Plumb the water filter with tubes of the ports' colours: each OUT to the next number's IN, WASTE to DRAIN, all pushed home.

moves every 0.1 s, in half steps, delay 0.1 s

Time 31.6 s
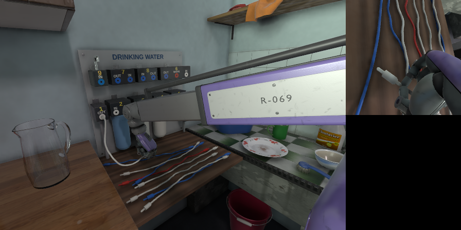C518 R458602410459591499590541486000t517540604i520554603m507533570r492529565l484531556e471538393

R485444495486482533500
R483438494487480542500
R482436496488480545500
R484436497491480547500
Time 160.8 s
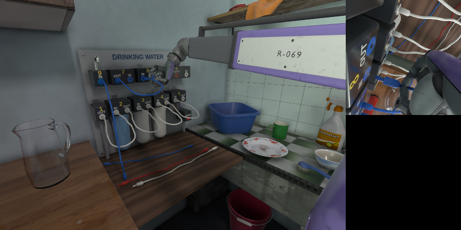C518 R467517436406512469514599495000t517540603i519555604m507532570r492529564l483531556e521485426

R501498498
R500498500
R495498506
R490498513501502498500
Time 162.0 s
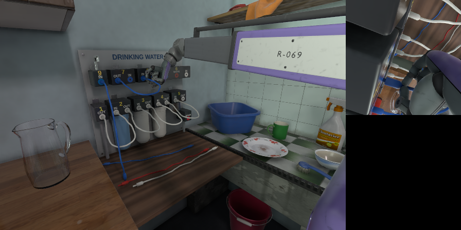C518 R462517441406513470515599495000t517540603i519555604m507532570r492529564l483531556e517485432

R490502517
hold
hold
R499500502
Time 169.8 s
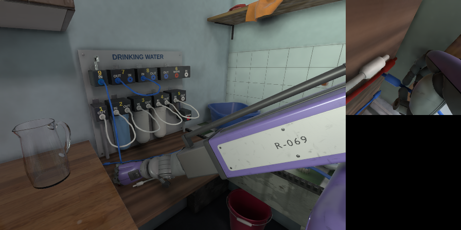C518 R442603387447524581420519443000t517538604i519557603m506536587r492531578l482532571e506568349

R502498501t500503500i501496499
Ri501496499
Rt500504500i500495499
Ri500495498
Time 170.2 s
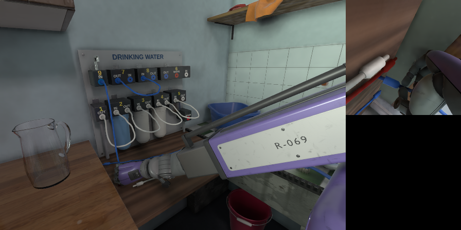C518 R442603387447524581420519443000t517539605i520555604m506536587r492531578l482532571e506568349

Rt501504496i501495496m500500499r500500499l501500500
Rt502514490i503486489m500499496r500499496l501500497
Rt503522482i505480481m500498496l502499496
Rt504524480i506479480m500498496r500499496
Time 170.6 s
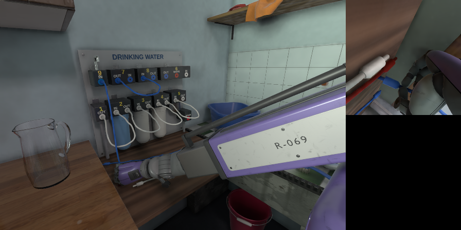C518 R442603387447524581420519443000t518539604i520554603m506536585r492531577l482532569e506568349

Rm501498496r500499496l502500496
R503496499t504523481i505480481m501498496r500499496l502500496
R507486499m500499496r500499496
R513472500m500499496r500499496l501499496
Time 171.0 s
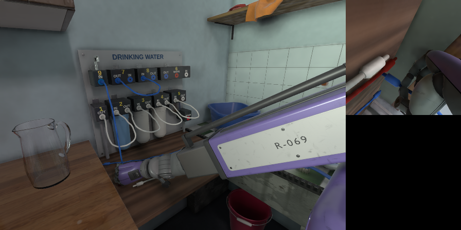C518 R442602387447524581420519443000t518540604i520554603m507533580r492530573l484531564e506567349

R524456496505498503500m500499496r500499496l500499496
R532448493512496503500i505479480m500499496r500499496
R537450493518494504500m500499496r500499496l500500498
R532458497518492504500m500499496r500499496l500501498
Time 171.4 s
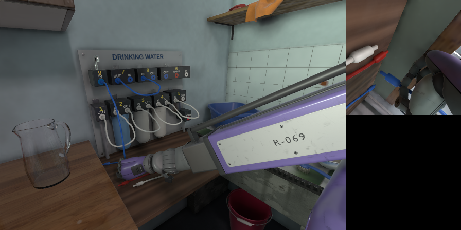C518 R447594386445519581421521442000t518540604i520554603m507532575r492528569l483530559e512561347

R519474498512494503500m500500496r500500496
Rl500501499
R502498501m500501498
Rr500501498
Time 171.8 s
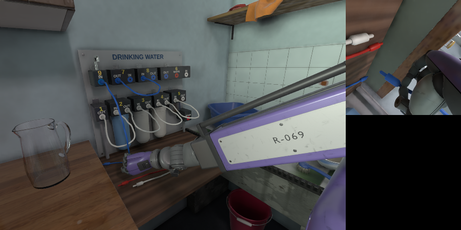C518 R450589386442512581423524441000t518540604i520554603m507532571r492528565l483531557e515559347

Rl501500500
R504496500r500501498
R522486501504496500500
R542472504507490499500
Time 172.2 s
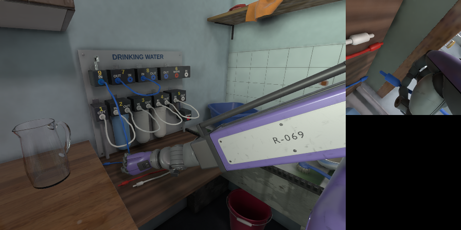C518 R450589386442512581423524441000t518540604i520554603m507533570r492529564l483531556e517559347

R563460507513478500500
R575454513521470499500
R582450519524464496500
R582446523528460493500
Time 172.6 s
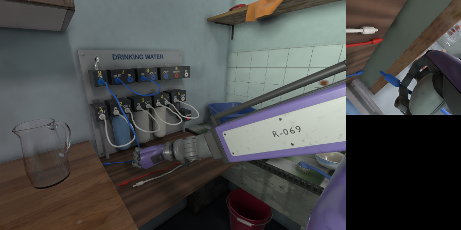C518 R463580387429504571434532432000t518540604i520554603m507533570r492529564l483531556e531552354

R577444529530460492500
R572442534534460489500
R562440538536462488500
R556438542537464487500
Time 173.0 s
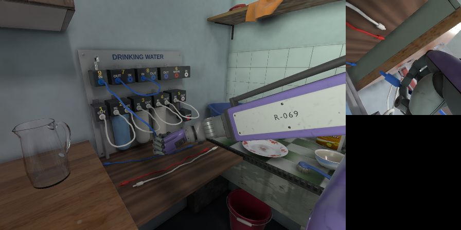C518 R478569392412496548458552426000t518540604i520554603m507533570r492529564l483531556e544541368

R546438544539468487500
R540436547542468486500
R531434552544470487500
R524432558545472488500
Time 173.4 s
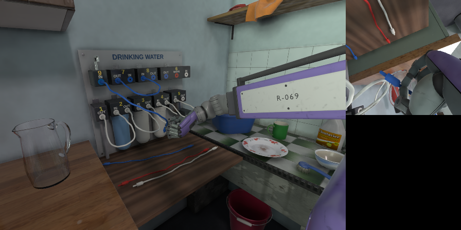C518 R487556400403495524480575436000t518540604i520554603m507533570r492529564l483531556e548527382

R516432560546474491500
R509434562547474493500
R502432563548476496500
R496432565547476498500
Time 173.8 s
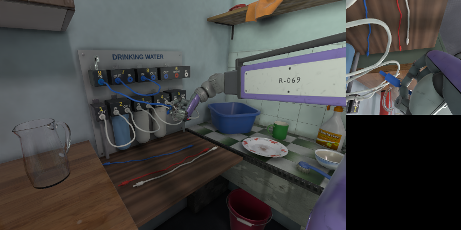C518 R490543412400497504496593462000t518540604i520554603m507533570r492529564l483531556e548513395

R490434568547478500500
R486434573547478500500
R480436575545478503500
R476436575544478505500
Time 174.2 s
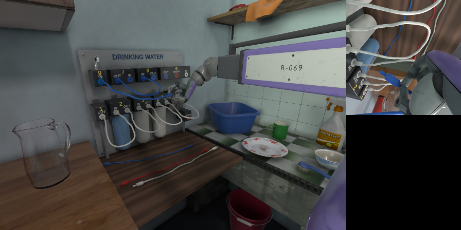C518 R487529426401500486501600494000t518541604i520554603m507533570r492529564l483531556e544500408

R472442573539482507500
R470450568532486506500
R474464556518492504500
R479478541505496503500
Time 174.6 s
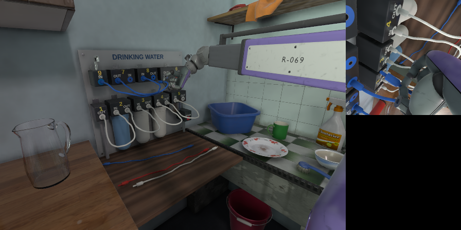C518 R481519440404502474496598520000t518540604i520554603m507533570r492529564l483531556e538492422

R488488521
hold
hold
hold
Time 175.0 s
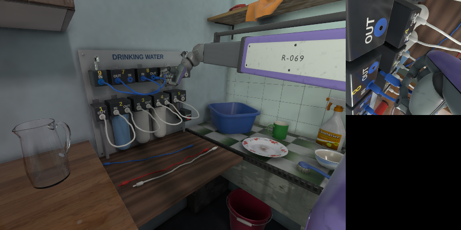C518 R479517444404501473496598520000t518540604i520554603m507533570r492529564l483531556e537491425

hold
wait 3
R502498496
hold
hold
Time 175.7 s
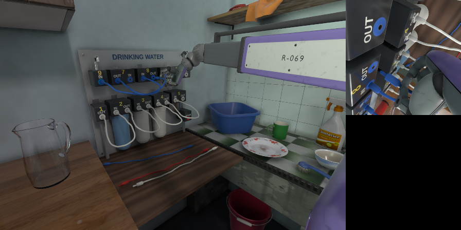C518 R479517444404501473496598520000t518540604i520554603m507533570r492529564l483531556e537492425

hold
R494498508504502502500
R488498516505504504500
R486498516503504504500
R490498513
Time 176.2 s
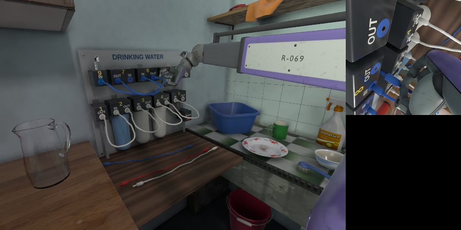C518 R477517446403500475494597522000t518540604i520554603m507533570r492529564l483531556e536492426

R491498514
R491498514
R491498514
R488500516
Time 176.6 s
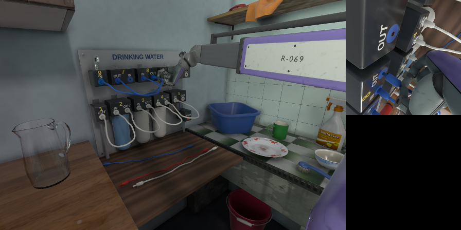C518 R475517449403500475494597522000t518540604i520554603m507533570r492529564l483531556e534492428

R488500516
R487500518t504523481
R487500518
hold
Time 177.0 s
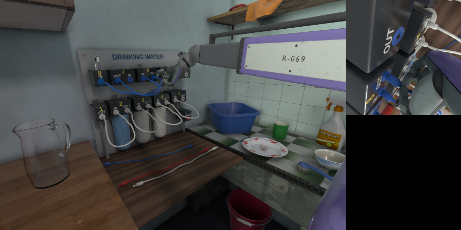C518 R474517451403500475494597522000t518540604i520554603m507533570r492529564l483531556e532492430

hold
R495500506
R499500502
R501500498
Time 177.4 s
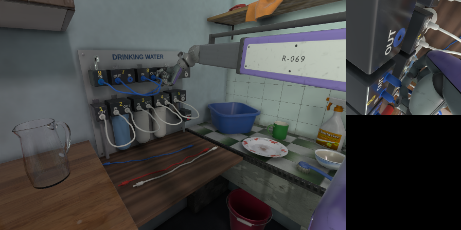C518 R474517451403500476494597522000t518540604i520554603m507533570r492529564l483531556e533492430

R504498495
R504498495
hold
Rt503520485i504482484m500500499r499500498
Rt503519485
